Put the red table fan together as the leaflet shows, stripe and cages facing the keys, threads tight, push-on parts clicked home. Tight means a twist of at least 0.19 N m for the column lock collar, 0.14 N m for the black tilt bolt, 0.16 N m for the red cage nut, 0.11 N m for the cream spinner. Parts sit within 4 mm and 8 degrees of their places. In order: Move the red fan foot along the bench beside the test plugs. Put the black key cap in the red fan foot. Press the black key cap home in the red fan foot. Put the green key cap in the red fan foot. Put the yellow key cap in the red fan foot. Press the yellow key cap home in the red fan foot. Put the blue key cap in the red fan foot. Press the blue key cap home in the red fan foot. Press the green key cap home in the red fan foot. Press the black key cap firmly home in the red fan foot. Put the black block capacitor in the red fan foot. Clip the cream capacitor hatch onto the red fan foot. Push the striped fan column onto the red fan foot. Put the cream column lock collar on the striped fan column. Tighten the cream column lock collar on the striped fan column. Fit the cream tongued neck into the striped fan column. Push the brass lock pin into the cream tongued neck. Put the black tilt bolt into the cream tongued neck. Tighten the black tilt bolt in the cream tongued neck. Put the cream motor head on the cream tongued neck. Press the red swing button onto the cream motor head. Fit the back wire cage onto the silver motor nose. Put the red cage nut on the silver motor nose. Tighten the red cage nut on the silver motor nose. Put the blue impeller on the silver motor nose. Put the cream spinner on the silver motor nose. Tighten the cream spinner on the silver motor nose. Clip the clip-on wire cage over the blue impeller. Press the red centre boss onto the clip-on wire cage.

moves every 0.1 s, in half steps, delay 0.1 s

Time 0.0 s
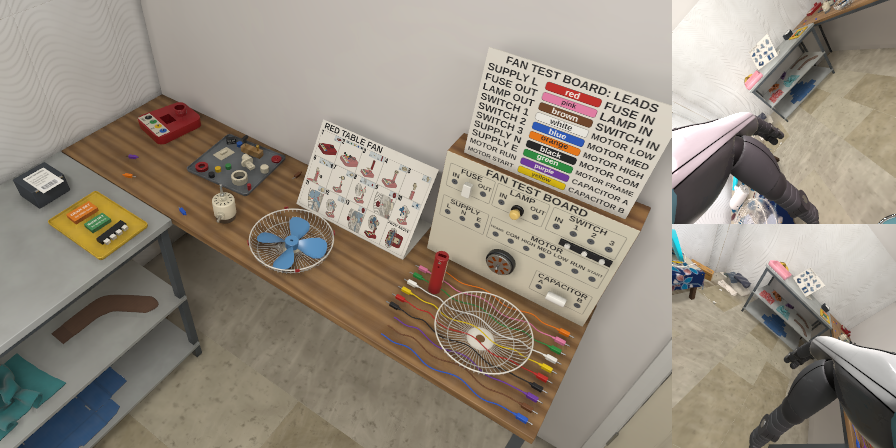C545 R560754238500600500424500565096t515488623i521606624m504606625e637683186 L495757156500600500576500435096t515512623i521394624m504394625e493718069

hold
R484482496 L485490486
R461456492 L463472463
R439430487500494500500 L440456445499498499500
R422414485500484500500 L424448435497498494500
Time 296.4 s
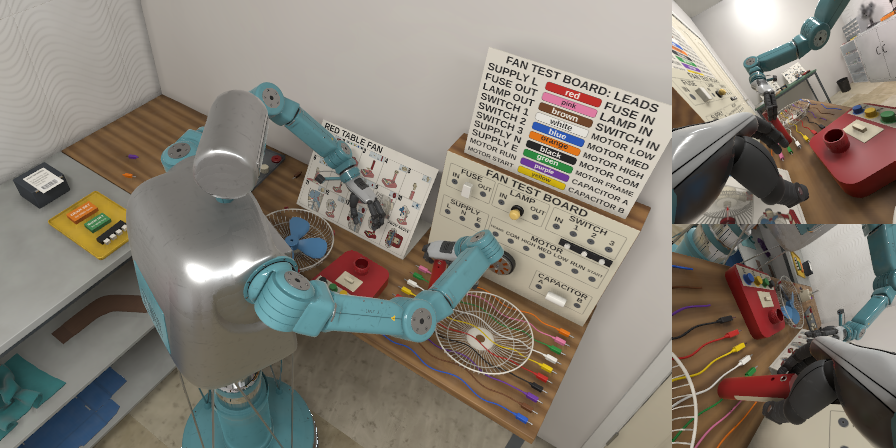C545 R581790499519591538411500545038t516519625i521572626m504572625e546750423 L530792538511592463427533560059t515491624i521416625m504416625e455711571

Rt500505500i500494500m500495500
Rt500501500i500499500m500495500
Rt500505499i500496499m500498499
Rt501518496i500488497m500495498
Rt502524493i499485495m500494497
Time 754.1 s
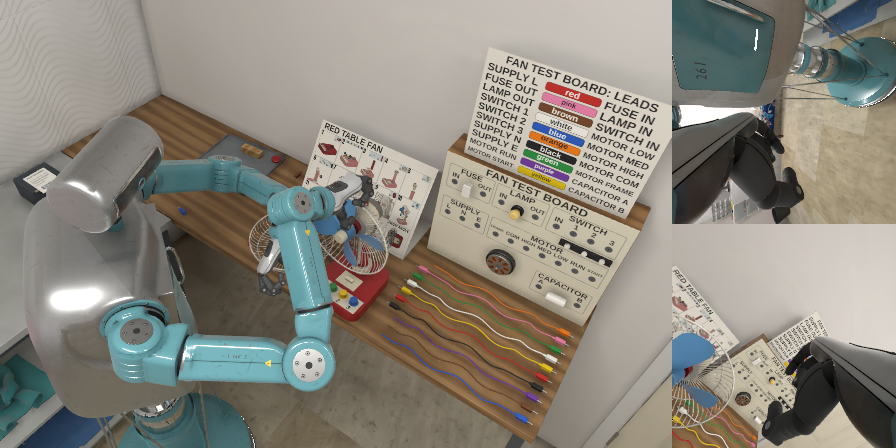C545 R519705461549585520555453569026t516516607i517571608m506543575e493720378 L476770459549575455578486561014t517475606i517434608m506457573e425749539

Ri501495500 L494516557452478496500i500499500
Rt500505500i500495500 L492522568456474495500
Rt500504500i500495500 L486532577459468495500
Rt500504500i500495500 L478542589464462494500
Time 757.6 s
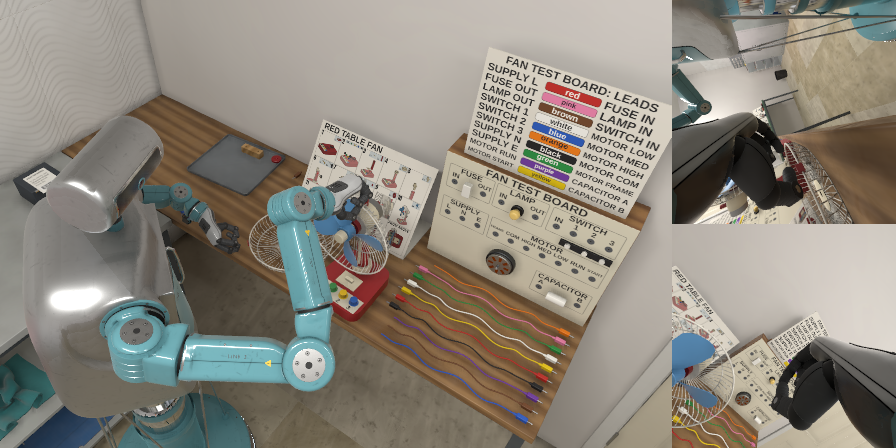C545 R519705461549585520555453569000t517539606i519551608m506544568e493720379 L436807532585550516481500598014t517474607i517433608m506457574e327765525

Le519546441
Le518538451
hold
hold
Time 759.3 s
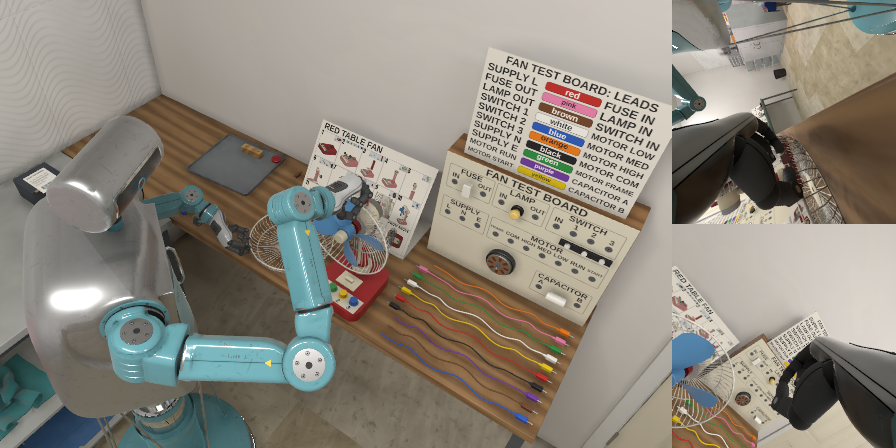C545 R519705461549585520555453569000t517539606i519551608m506544568e493720378 L443812534585550516481500598014t517474607i517433608m506457574e337776519

Lt500495500i500505500
Li500505500
Li501505500
Li501505500
Lt500498500i500505500
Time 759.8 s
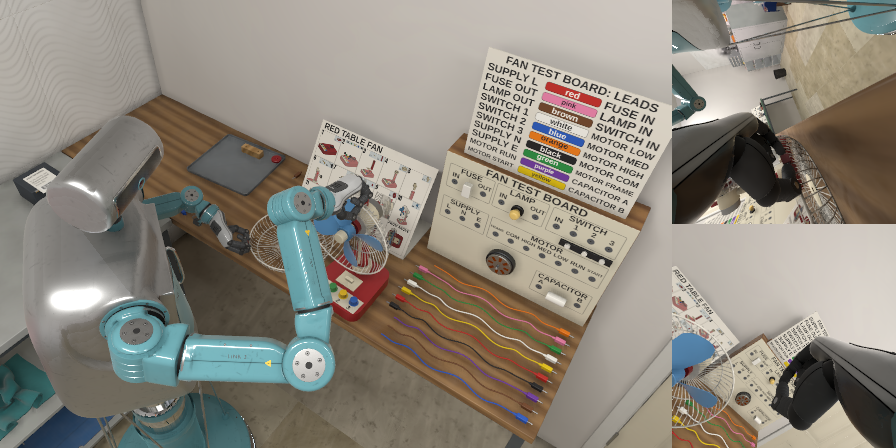C545 R519705461549585520555453569000t517539606i519551608m506544568e493720378 L443812534585550516481500598006t517469607i518439608m506457574e337776519

Lt500497500i500505500
Lt500501500i500501500
Lt501499498i501502498
Ri500498499 Lt501497497i501504497m500500497
Rt500502499 Lt501495498
Li500505498m500500497
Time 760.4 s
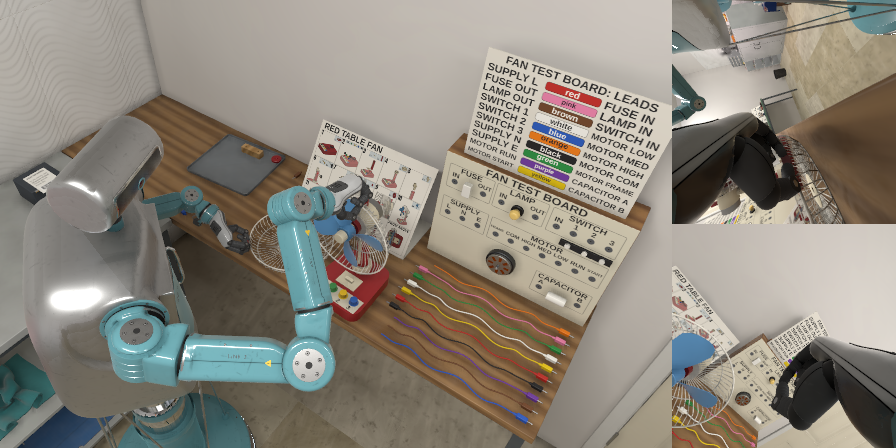C545 R519705461549585520555453569000t517539606i519551608m506544568e493720378 L443812534585550516481500598003t518467606i519442607m506457572e337776519

Lt500496499i501505498m500500497
Lm500500497
Lt500496498m500500497
R499504501501500499500 L500498500t500495497i501506497m500500497
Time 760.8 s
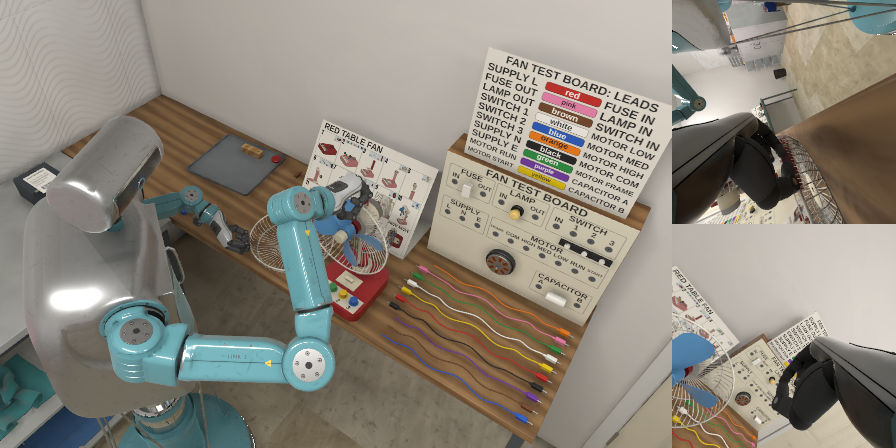C545 R519705461549585520555453569000t517539606i519551608m506544568e493720378 L443812534585550516481500598002t518467606i519442608m506456569e337776519

R487524505507506493500 L503486500499500504500t500493496i501508496m500500497
R478546509513510482500 L503472500499500510500i501509496m500500497
R477558517516512477500 L504464501499500513500t500493497m500500497
R480560522517512475500t501501499 L504462501498500514500i502510495m500499498
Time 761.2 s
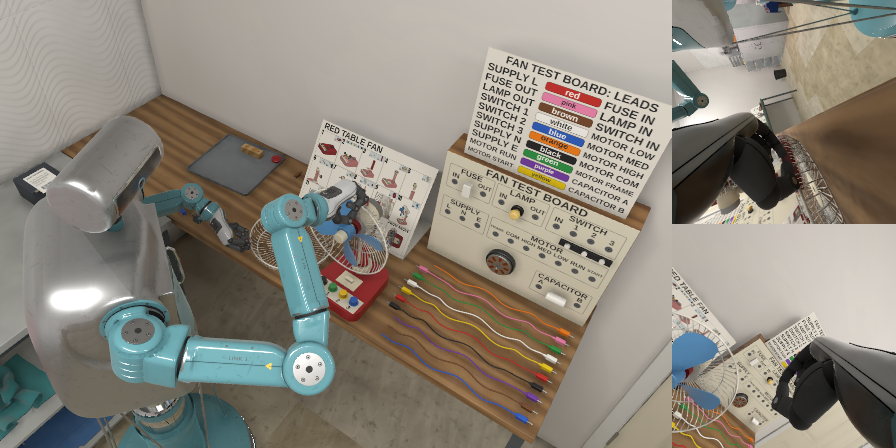C545 R517711463557579523553443563000t517540606i519551608m506544568e492728378 L443808534583554516481500598001t518466606i518442608m506456565e337774523

R483560528517510475500 L507460501498500514500
R483558528517508472500 L507460501496500513500
R483556525516506471500 L509460502496502513500
R481556521516502471500e479556497 L509460502498502514500
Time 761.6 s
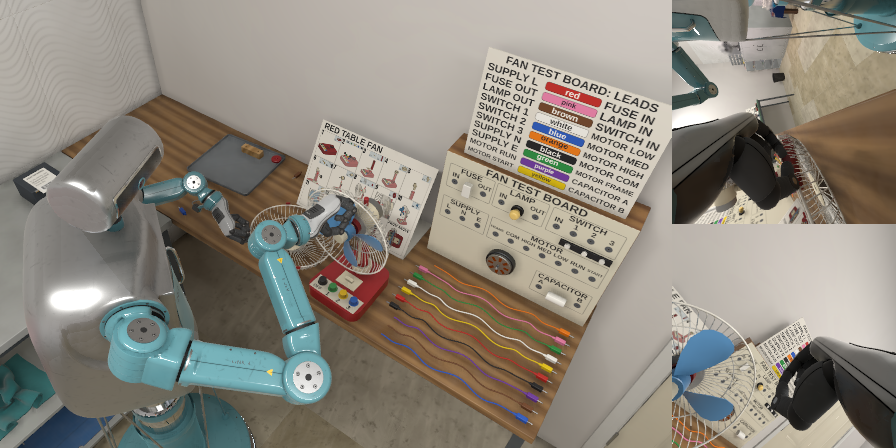C545 R513723469573563527545426551000t518539606i519551608m506544568e488742379 L444800535576563515481500598002t518466606i518443608m506456563e339771531

R478554515514500470500 L511458502499500516500
R476552508514496470500 L513456501498500517500
R473552500514492470500 L514454502495500517500
R469550493511490470500 L514454502495500517500
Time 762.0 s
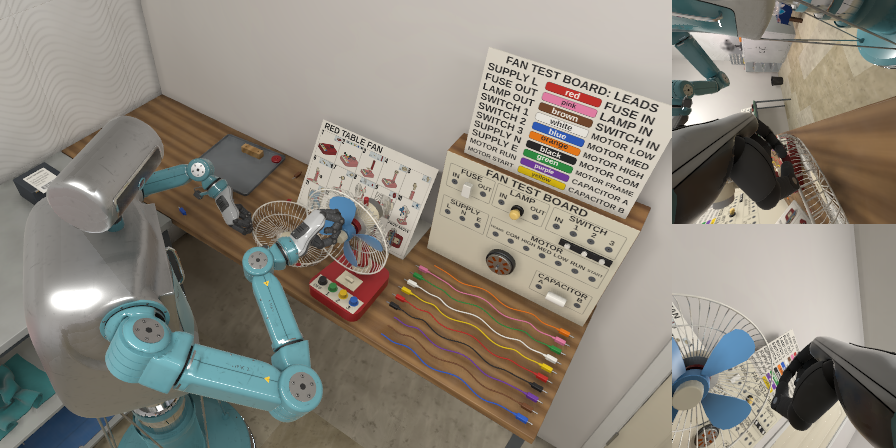C545 R509734472584542535526413542000t518539606i519551608m506544568e483754375 L446791535568572513482499598002t518466606i518443608m506456563e345766542

R464546483510486471500e475528450 L517454502497500519500
R462542476510482474500e478516441 L518454501497502521500
R459538471510478477500 L521452503497502521500
R458536466509476478500 L523450505495500523500
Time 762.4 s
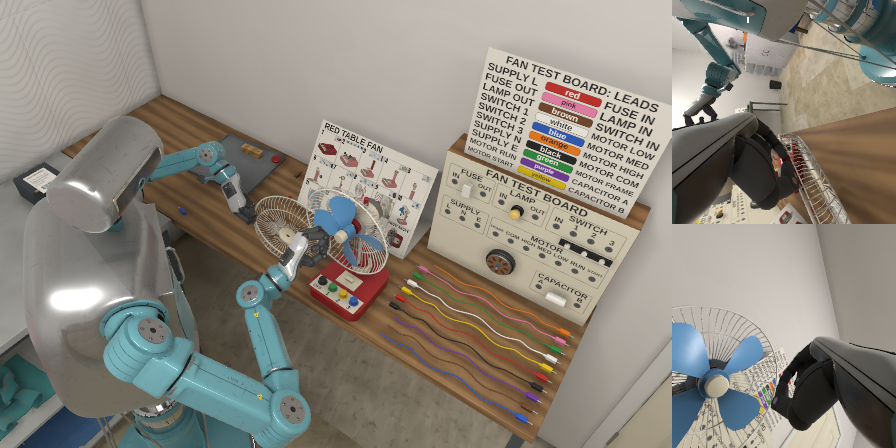C545 R501743468586522547504407537000t518539606i519551608m506544568e477759364 L450781535557582511482499598002t518466606i518443608m506456563e355758553

R457534461509474481500 L526448505495500526500
R457532458508472483500 L528448504494500527500
R459530456508470486500e485478440 L533450506496500528500
R459528456508470488500e489474449 L534454507496500528500
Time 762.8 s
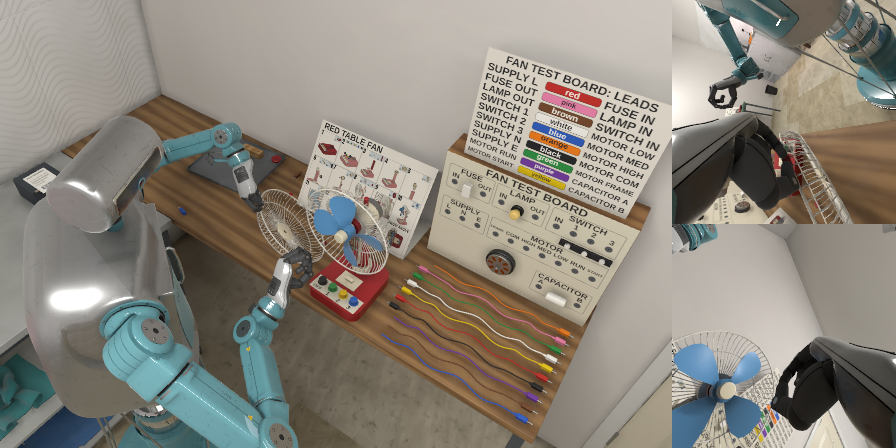C545 R490750461576508564484406530000t518539606i519551608m506544568e472757350 L454771536539592508482499598002t517466606i519443608m506456563e372751560

R463528466507474490500 L533460506495500526500
R472526477505480494500 L527470503497500521500
R484516485504488496500 L517482502499500513500
R491508492503492497500 L509492502500500506500
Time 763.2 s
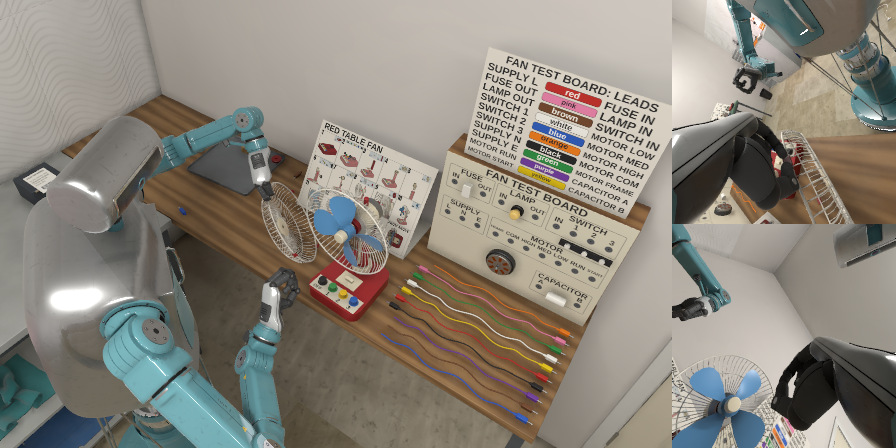C545 R483755454564500577474406522000t518539606i519551608m506544568e471755344 L460764537522597505482499598002t517466607i519444608m506456563e387748561

L503496500
hold
hold
hold
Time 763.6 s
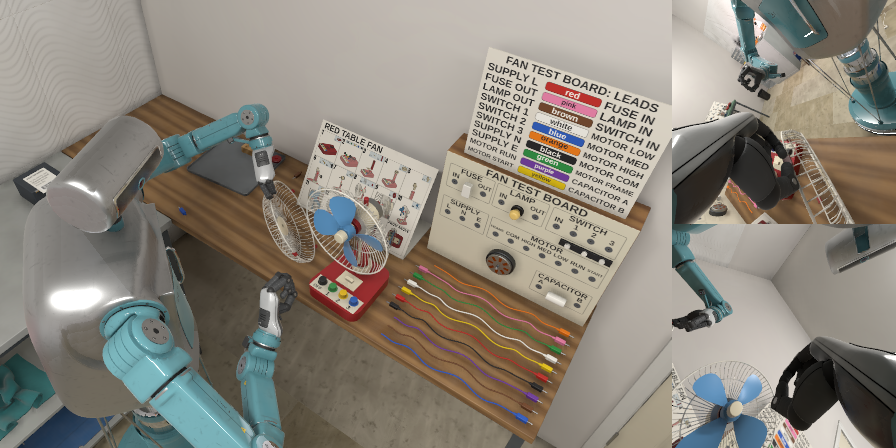C545 R482756454562499578473406521000t518539606i519551608m506544568e471754344 L461763537521598505482498598002t517466607i519444608m506456563e388748561

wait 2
L500498500499500501500
hold
R499500499 L500500500
hold
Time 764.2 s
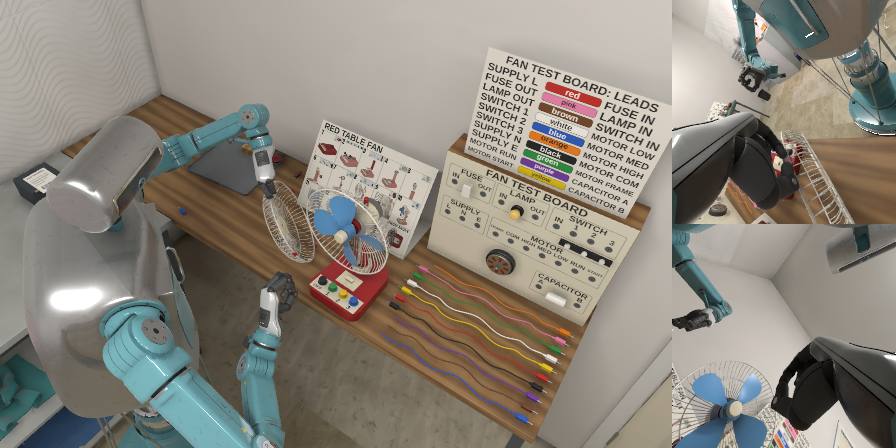C545 R482756454562499578473406521000t518539606i519551608m506544568e471754344 L461763537520598505482499598002t517466607i519443608m506456563e388748561

hold
hold
L521486503499500504500
L541474505499500507500
R503500500 L535466497499498507500e549476496
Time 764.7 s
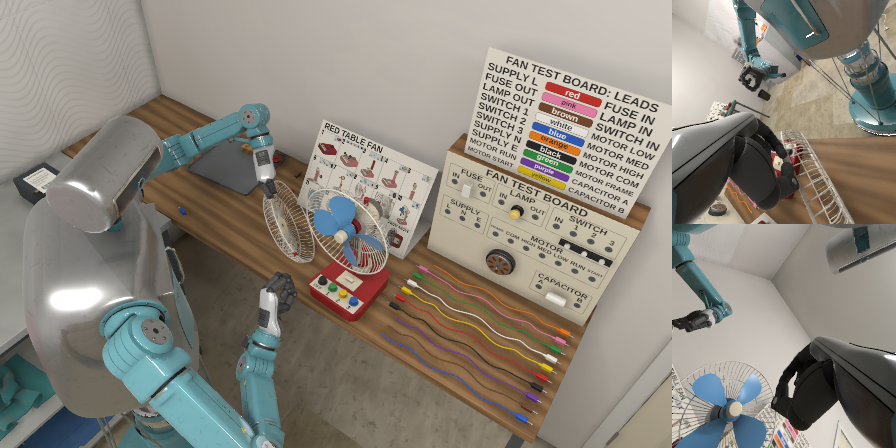C545 R481756454562499578473406521000t518539606i519551608m506544568e471754344 L463761538518598504483499598002t517466607i519444608m506456563e394746560

L514460485500496506500e524470506
L493452469500494503500e506474508
L484450458500490500500
L487450450499484499500
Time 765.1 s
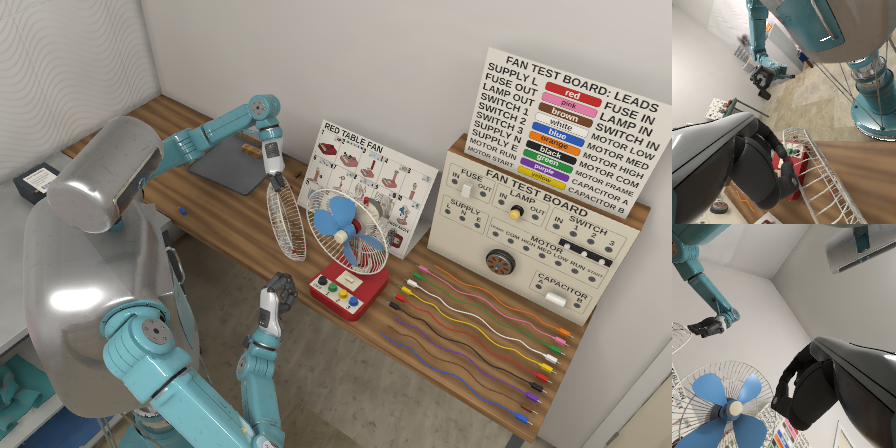C545 R482756454562499578473406521000t518539606i519551608m506544568e471754344 L465752533515599505479498598002t517467607i519444608m506456563e398741561

L489452447499478499500
Rt500502500 L493456445500476500500
L498460443500474500500
L503466443499474499500
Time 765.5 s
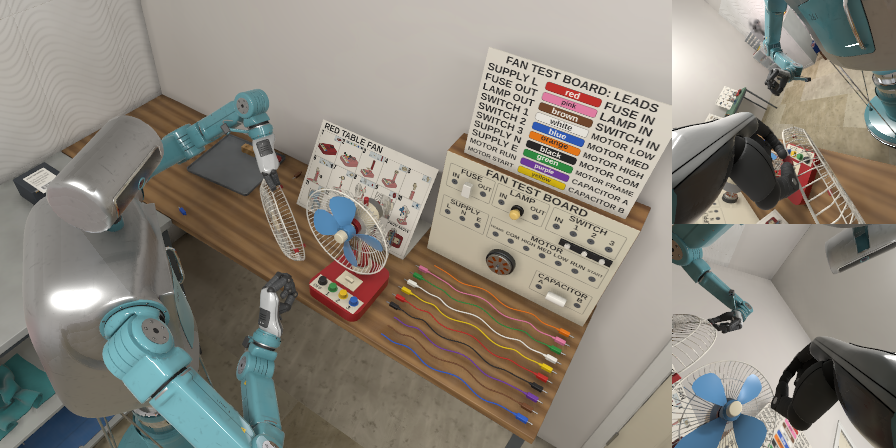C545 R482756454562499578473406521000t518539606i519551608m506544568e471754344 L463743522514599508463498593002t517467607i519444608m506456563e400738561

L508468444499474499500
L510470444500474500500
L513474444499472501500
Rt500501499 L517476443497472500500
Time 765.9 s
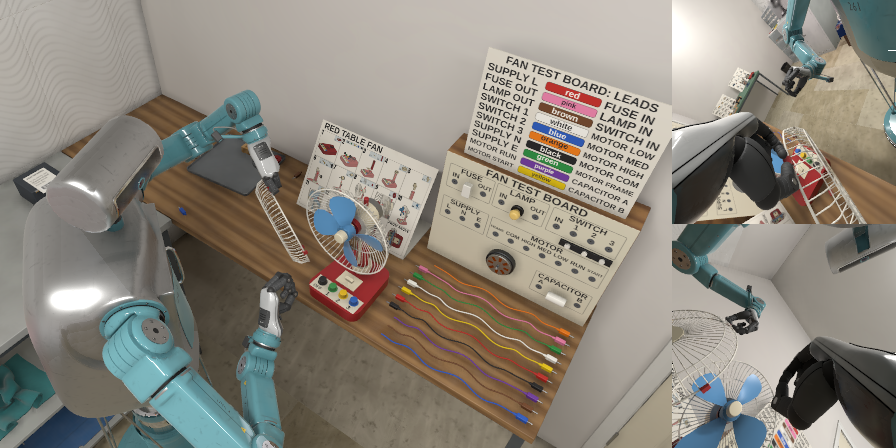C545 R482756454562499578473406521000t518539606i519551608m506544568e471754344 L465736510513599511445498584002t517467607i519444608m506456563e409735558

L522478441499474499500
L526478439500474500500
L528480437500476500500
L533482438499480499500
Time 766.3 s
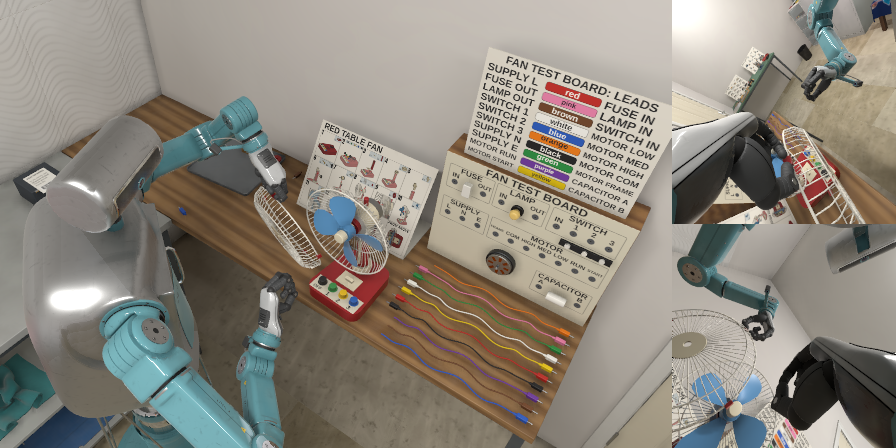C545 R482756454562499578473406521000t518539606i519551608m506544568e471754344 L470731497510599513430498571002t517467607i519444608m506456563e421730552

L536484440500484497500e549468464
L539488443501488499500e541460470
L540490447500492500500e538468467
L536492457499496499500
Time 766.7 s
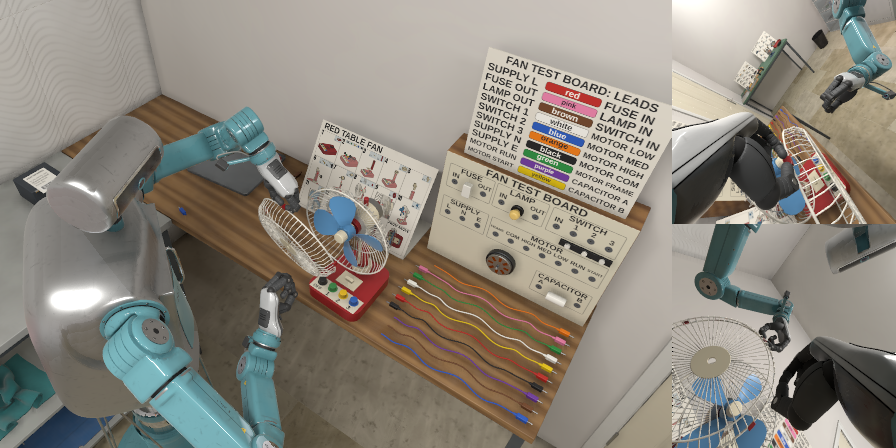C545 R482756454562499578473406521000t518539606i519551608m506544568e471754344 L478729484509599514422498563002t517467607i519444608m506456563e431722544

L532494465
L531494469
L531494469
L533496470
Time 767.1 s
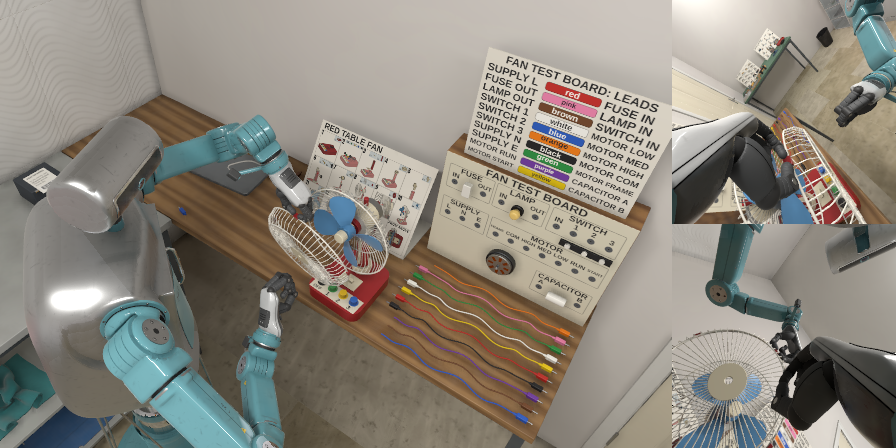C545 R482756454562499578473406521000t518539606i519551608m506544568e471754344 L485727477509599514421499562002t517467607i519444608m506456563e436720537

L534498472
Rt500502499 L533500476
L529498480
L519498488
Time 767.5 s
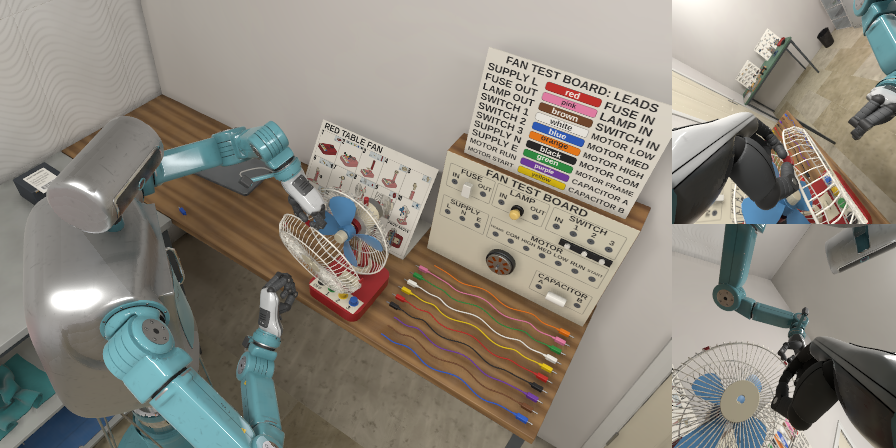C545 R482756454562499578473406521000t517539606i519551608m506544568e471754344 L493727471509599514421499562002t517467607i519444608m506456563e440718531

L510500493
hold
L501498499
hold
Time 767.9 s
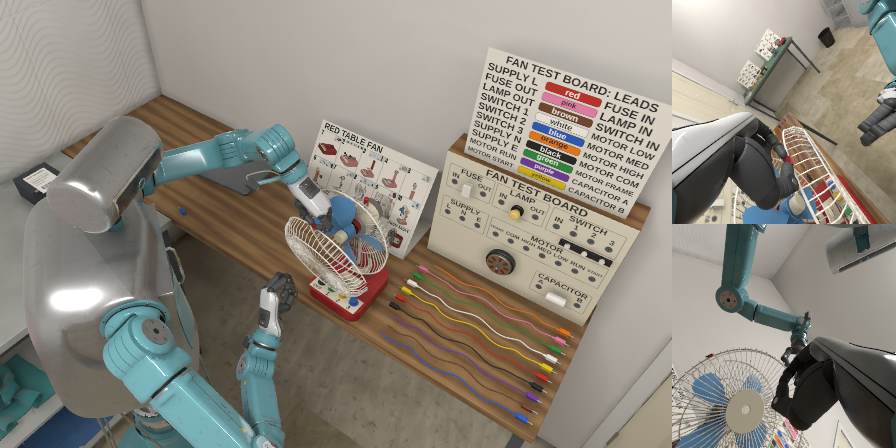C545 R482756454562499578473406521000t517539606i519551608m506544568e471754344 L495727470509599514421499562002t517467607i519444608m506456563e441718530

hold
hold
Lt502492495
hold
hold
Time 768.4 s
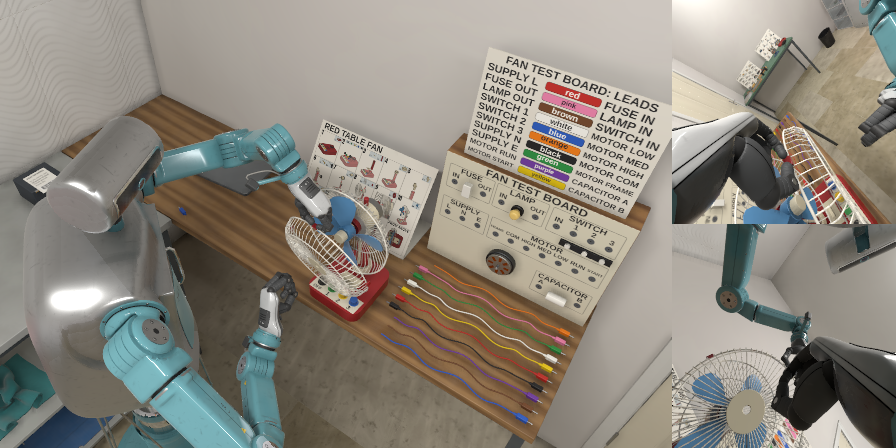C545 R482756454562499578473406521000t517539606i519551608m506544568e471754344 L495727470509599514422499562002t517467607i519444608m506456563e441718530

L503500508500496500500
L508500518500494500500
L511500521500492500500
L512500519500492500500
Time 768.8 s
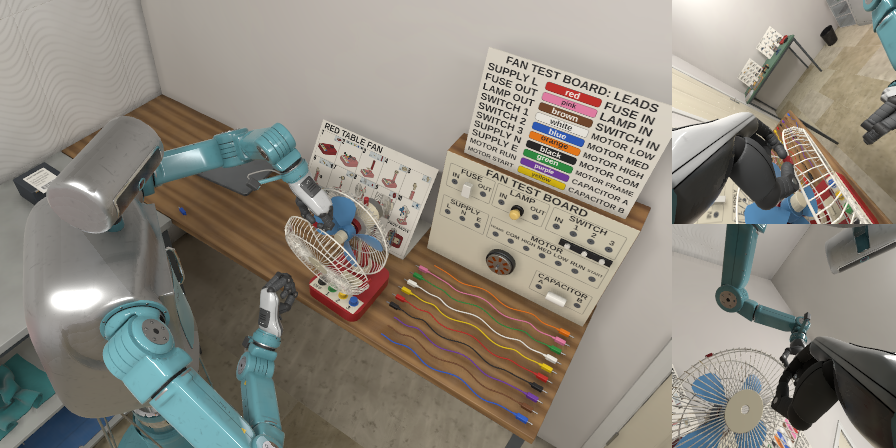C545 R482756454562499578473406521000t517539606i519551608m506544568e471754344 L496727472509599514420499560002t517467607i519444608m506456563e440718531

L511500518500492500500
L509498517500494500500
L505498513500496500500
hold
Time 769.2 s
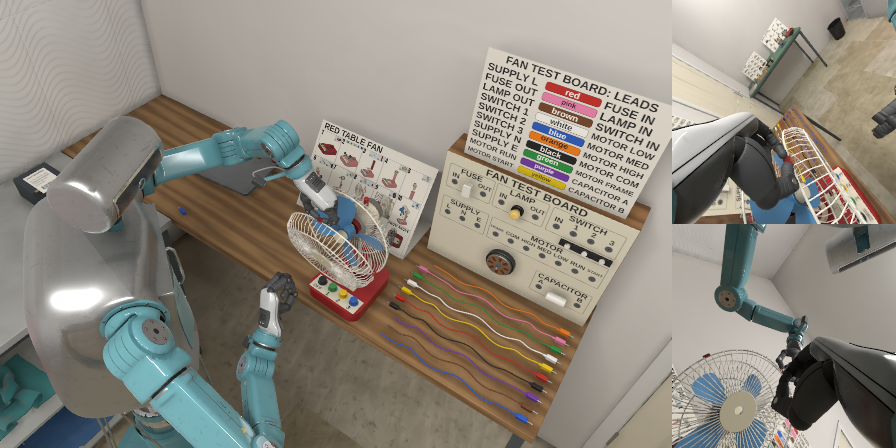C545 R482756454562499578473406521000t517539606i519551608m506544568e471754344 L498727476508599514417499555002t517467607i519444608m506456563e440718532

L501500501
hold
hold
hold
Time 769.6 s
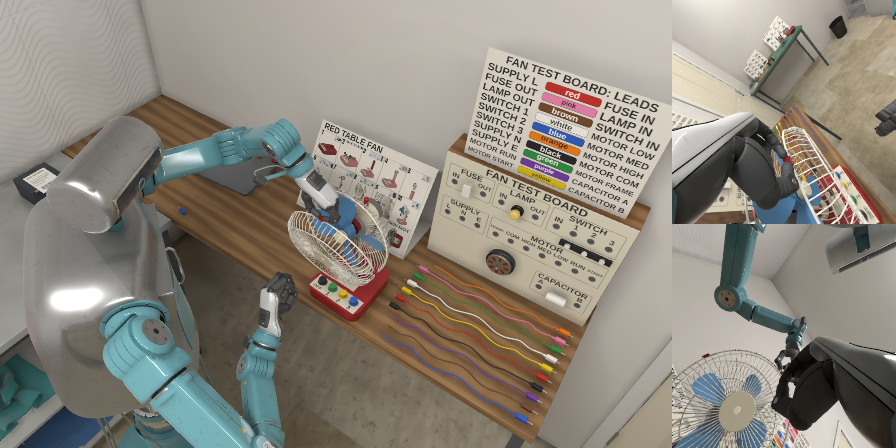C545 R482756454562499578473406521000t517539606i519551608m506544568e471754344 L498727476508599514416499555002t517467607i519444608m506456563e440718532

hold
hold
hold
L505496507
L509494511500502500500
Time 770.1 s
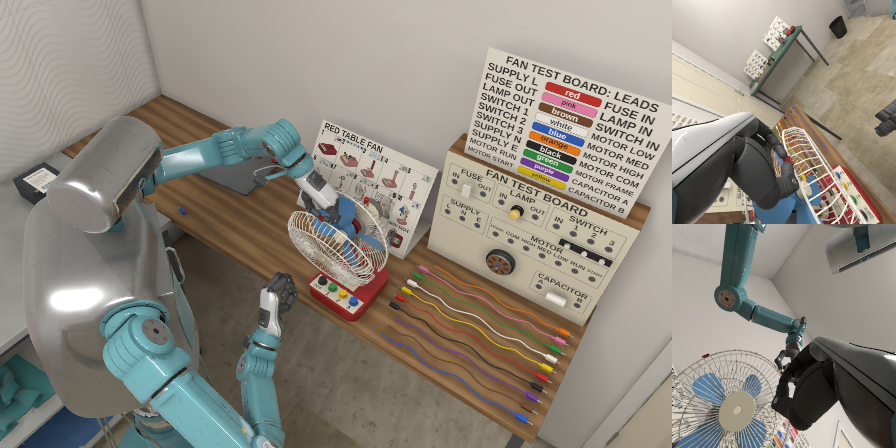C545 R482756454562499578473406521000t517539606i519551608m506544568e471754344 L499727477508599514417499555002t517467607i519444608m506456563e440718532

L512494514
L512496514499502501500
L513496518497500503500
L516494521496500504500
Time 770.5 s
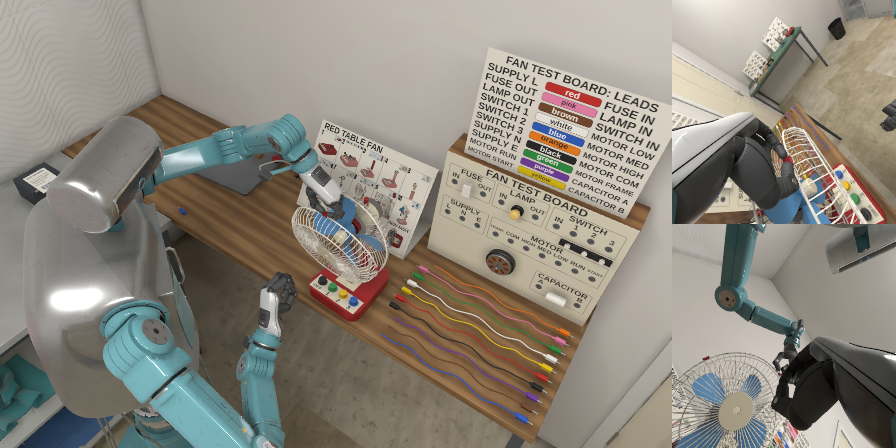C545 R482756454562499578473406521000t517539606i519551608m506544568e471754344 L501726480507599513417498556002t517467607i519444608m506456563e439717533

L518492522495500506500
L518492522493500505500
L516492521494500503500
L515494519496500504500
